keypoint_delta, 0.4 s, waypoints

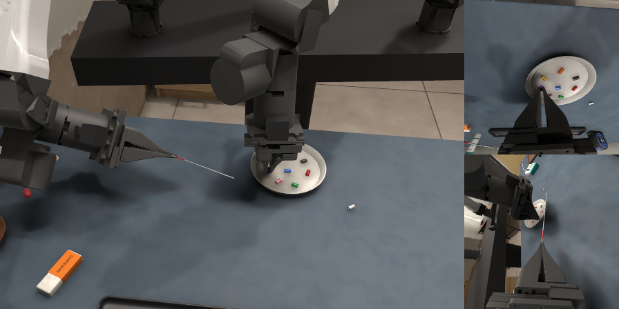R -89 454 466, 85 49 18, -28 72 -64, 0. L 60 508 497, 1 95 -31, 100 0 3, 5. Camera 525, 0 70 72, 100 -1 0

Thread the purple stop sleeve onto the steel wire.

R500500500500500500500500500 L495478494489495488500493485
